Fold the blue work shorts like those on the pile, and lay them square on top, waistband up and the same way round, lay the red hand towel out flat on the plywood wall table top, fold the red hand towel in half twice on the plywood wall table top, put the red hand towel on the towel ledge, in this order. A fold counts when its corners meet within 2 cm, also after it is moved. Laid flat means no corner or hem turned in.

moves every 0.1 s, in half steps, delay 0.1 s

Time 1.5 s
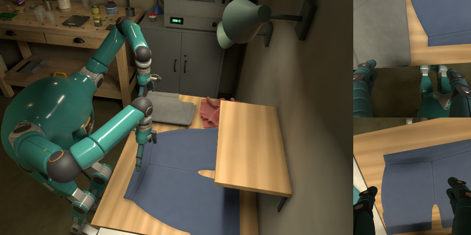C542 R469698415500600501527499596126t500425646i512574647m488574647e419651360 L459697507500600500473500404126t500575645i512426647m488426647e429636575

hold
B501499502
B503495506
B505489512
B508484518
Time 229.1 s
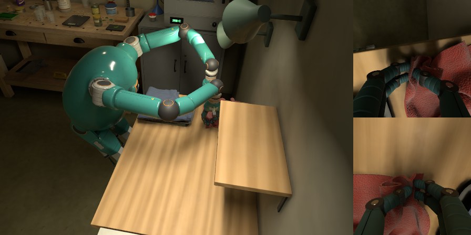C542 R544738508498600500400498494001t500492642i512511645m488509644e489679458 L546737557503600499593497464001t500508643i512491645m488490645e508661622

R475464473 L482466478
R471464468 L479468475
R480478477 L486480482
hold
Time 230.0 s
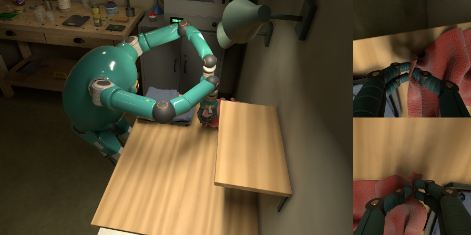C542 R538730501498600500400498495001t500492642i512511645m488509644e485675450 L542729552503600499593497464001t500508643i512491644m488490645e507655619

hold
R500492496500502496500 L499490497499498497500
R497480492500504491500 L498480495497496492500
R493470486499506488500e484478477 L500470491497496488500
R492462483499508484500e477472469 L501462489496494485500
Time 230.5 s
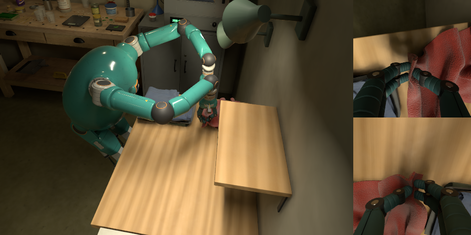C542 R537726499504600499400504497001t500492642i512511645m488509644e483673447 L542725551509600498594491466001t500508643i512491644m488490645e506653620

R491456478498508481500 L498454486495492482500
R490450475497508479500i500481491 L497450483496490480500
R490448473497508479500 L498448481498492481500
R489446473498508481500 L498446481496492485500
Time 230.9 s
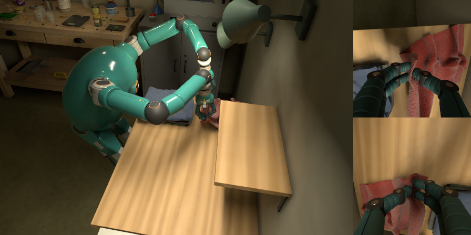C542 R536715494519598497402519503001t500492643i512510645m488509644e477667439 L542715548523597496593477473001t500509643i512491644m488490645e503646621

R487448472499508484500 L497448479495494487500
R488448470501508485500 L495448478495494487500
R489448468501508483500 L494448475495494487500
R489448468500508482500 L495448473495494487500e485468484
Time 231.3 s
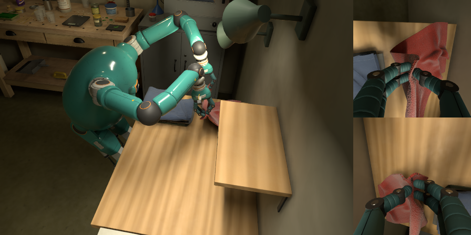C542 R533704488532595495406532509001t500492643i512510644m488508644e470662433 L541703543533594493592466479001t500509643i512492644m488490645e501640619

R488446470499508484500m500483492 L496448476496494485500t500477486
R488446470499508484500e466474479 L496446476496494485500i500517492
R490446471499508484500 L495446478497496488500
R490446471500506487500m500482491 L497446479497496488500
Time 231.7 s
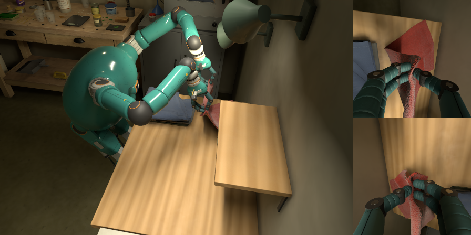C542 R531692481543590492411544514001t500492643i512510644m488508645e462657428 L540691537543590492588456483001t500509643i512492644m488490645e498634615

R489444473499504488500 L498446481497496488500
R489444473499502488500 L497446483498498490500
R490444473497500488500 L495446482498500490500e497492488
R492446474496500489500 L495448482499500488500t500476486e499496488
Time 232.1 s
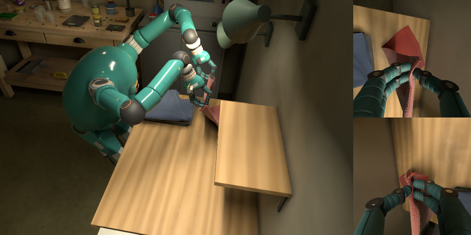C542 R529679476552585491416552515000t500491643i512510644m488508645e457654425 L539678532551585490584448485001t500509643i512492644m488490645e496630612

R493448477498500490500 L497452488501498489500e499496488
R492456480499500493500 L498458490500498491500m500520490e501500489
R492464483498500495500 L499468493499500493500e499498493
R497474488498502495500 L501478498500500496500e497496496
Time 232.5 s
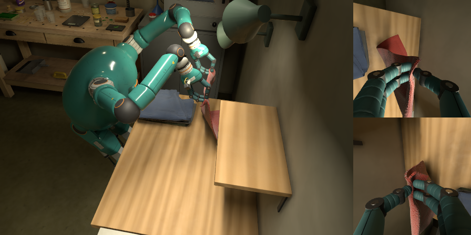C542 R528670473556582490419557514000t500491643i512510644m488508645e454652424 L538670528556582489581443485001t500509643i512492644m488490645e495630610

R500484491 L504486502
R501496494500500500500
hold
hold
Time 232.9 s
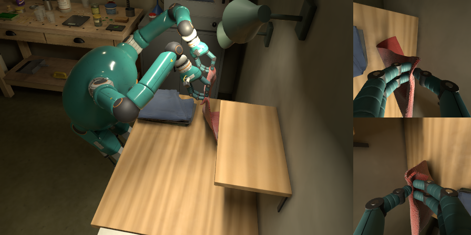C542 R528667472558581490420559514000t500491643i512510644m488508645e453651424 L538667528558581489580441485001t500509643i512492644m488490645e495629609

L502502505
hold
R500500496
hold
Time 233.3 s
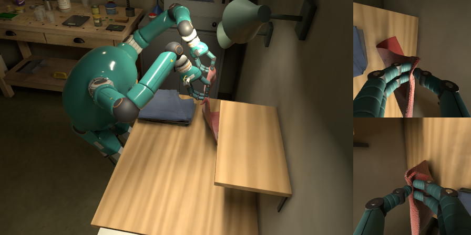C542 R528667472558581490420559514000t500491643i512510644m488508645e453651424 L537667528558581489580441485001t500509643i512492644m488490645e495629609

hold
hold
hold
hold
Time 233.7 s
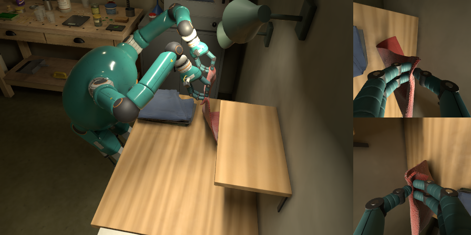C542 R528667472558581490420559514000t500491643i512510644m488508645e453651424 L537667528558581489580441485001t500509643i512492644m488490645e495629609

hold
hold
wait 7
R499492497 L504494506e505502503
R497476496e506496501 L502478505501498498500e508498502
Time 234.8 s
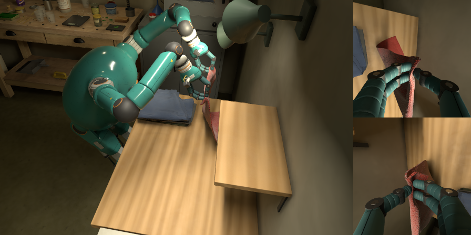C542 R528667472558581490420559514000t500491643i512510644m488508645e453651424 L537667528558581489580441485001t500509643i512492644m488490645e495629609

R497462496499500497500e510490502 L501464507e508488502
R497452496e507478503 L501452507e504478500
R497440496e507468508 L501442507501498498500e498470499
R497452496e502468505 L501452507e496470500
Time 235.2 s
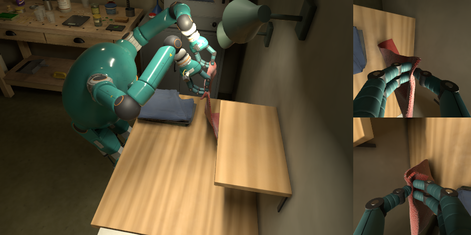C542 R527658472559580490421560514000t500491643i512510644m488508645e454647424 L537658528558580489579440486001t500509643i512492644m488490645e496626608

R500464496e496468503 L502464505e495470502
R500464496500502500500e492466503 L504466506e495468502
R498456495e489460504 L504458506e490462502
R497454496500500500500e487456505 L501454507501498498500e486458502
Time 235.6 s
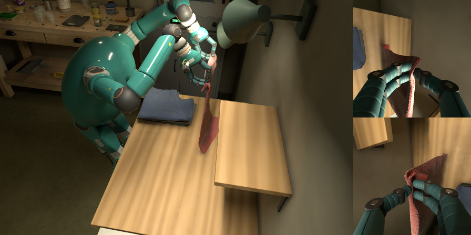C542 R526646472560580489422561514000t500491643i512510644m488508645e453637426 L536646528559580489578440486001t500509643i512492644m488490645e494615608

R500456496t500523486e486456507 L501456507e483458503
R502460496e485460508 L506462507e481464502
R502470496e485468508 L507472508e482472500
R504478495e486474511 L508478506e480476500
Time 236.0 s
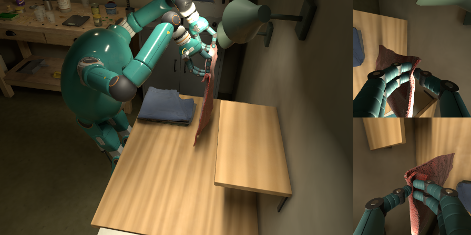C542 R526637472560579490422561514000t500491643i512510644m488508645e451629428 L535636528560579489578439486001t500509643i512492644m488490645e490608607

R507486494e484476515 L511486505501500503500e478480496
R510504494500500504500e487488514 L514506507502498505500e482494496
R510518494501500507500e498506508 L514520507502498505500e495510496
R508522493 L513522506
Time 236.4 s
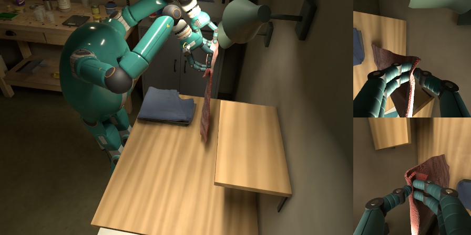C542 R527633472559580490421560514000t500491643i512510644m488508645e448624432 L536633528559580489579440486001t500509643i512492644m488490645e485604605

hold
hold
hold
hold
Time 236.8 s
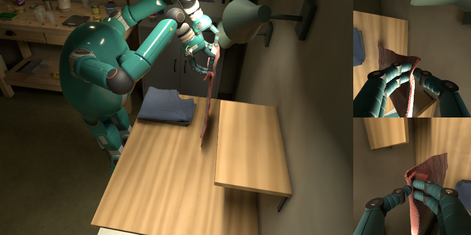C542 R528635472558581490420558514000t500491643i512510644m488508645e449625432 L538635527558581489580441485001t500509643i512492644m488490645e486605605

hold
hold
hold
hold
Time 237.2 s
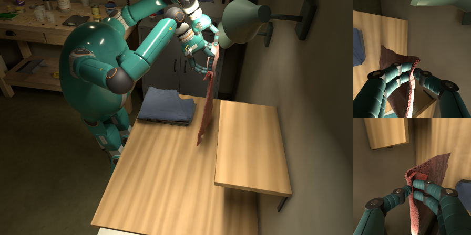C542 R528635472558581490420559514000t500491643i512510644m488508645e449625432 L537635527558581489580441485001t500509643i512492644m488490645e486605605

hold
hold
hold
hold
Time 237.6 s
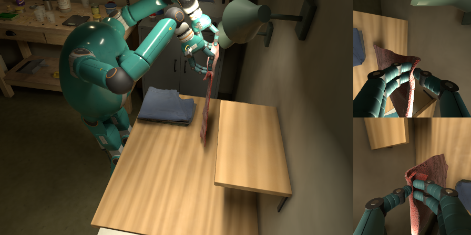C542 R528635472558581490420559514000t500491643i512510644m488508645e449625432 L537635527558581489580441485001t500509643i512492644m488490645e486605605

hold
hold
hold
hold
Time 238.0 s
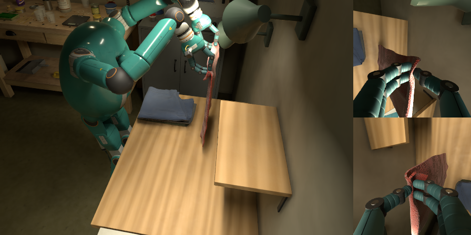C542 R528635472558581490420559514000t500491643i512510644m488508645e449625432 L537635527558581489580441485001t500509643i512492644m488490645e486605605

hold
hold
hold
hold
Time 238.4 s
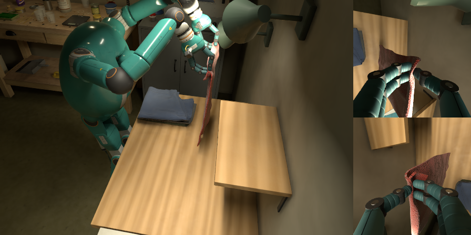C542 R528635472558581490420559514000t500491643i512510644m488508645e449625432 L537635527558581489580441485001t500509643i512492644m488490645e486605605

hold
hold
hold
hold
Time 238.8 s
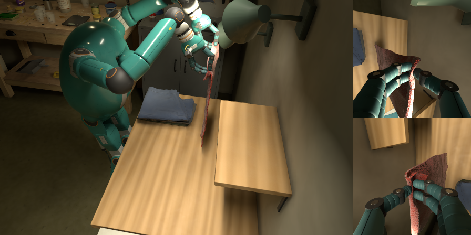C542 R528635472558581490420559514000t500491643i512510644m488508645e449625432 L537635527558581489579441485001t500509643i512492644m488490645e486605605

hold
hold
hold
hold
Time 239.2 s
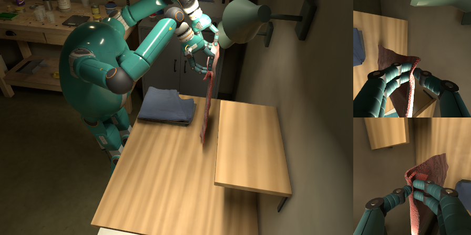C542 R528635472558581490420559514000t500491643i512510644m488508645e449625432 L537635527558581489579441485001t500509643i512492644m488490645e486605605

hold
hold
hold
hold
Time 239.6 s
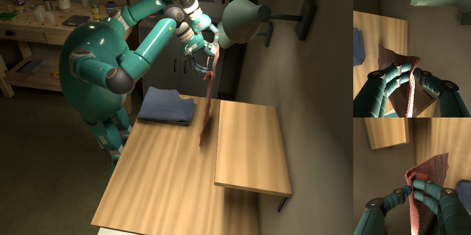C542 R528635472558581490420559514000t500491643i512510644m488508645e449625432 L537634527558581489579441485001t500509643i512492644m488490645e486605605

hold
hold
hold
hold
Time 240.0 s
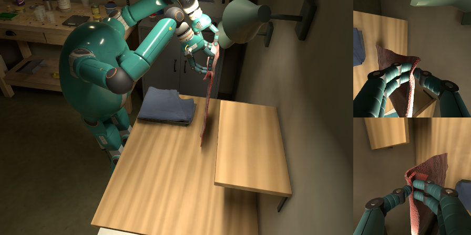C542 R528635472558581490420559514000t500491643i512510644m488508645e449625432 L537634527558581489579441485001t500509643i512492644m488490645e486605605

hold
hold
hold
hold
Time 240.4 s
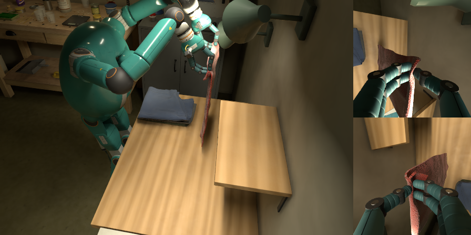C542 R528635472558581490420559514000t500491643i512510644m488508645e449625432 L537634527558581489579441485001t500509643i512492644m488490645e486605605

hold
hold
hold
hold
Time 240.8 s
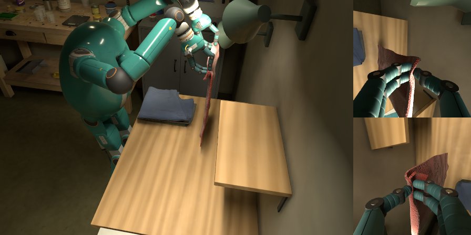C542 R528635472558581490420559514000t500491643i512510644m488508645e449625432 L537634527558581489579441485001t500509643i512492644m488490645e486605605

hold
hold
hold
hold
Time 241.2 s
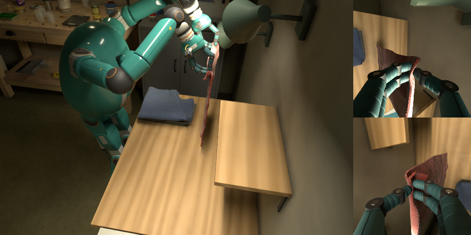C542 R528635472558581490420559514000t500491643i512510644m488508645e449625432 L537634527558581489579441485001t500509643i512492644m488490645e486605605

hold
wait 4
B500499499
B500495497
B501491495
